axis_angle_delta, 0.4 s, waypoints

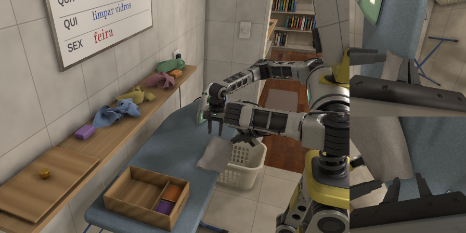R 442 -172 921, 1 0 -100, 100 -6 1, 38. L 351 -171 895, 67 -25 -70, -72 4 -70, 2. Base. Camera 236 941 1653, 30 -81 -50, -94 -33 -2

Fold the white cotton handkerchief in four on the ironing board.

right position: 0.1 0.1 -2.1; rotation: -0.44 0.90 0.02 0.5
left position: 0.0 0.0 0.0; rotation: -0.07 0.86 -0.51 0.1; gripper: 0.4
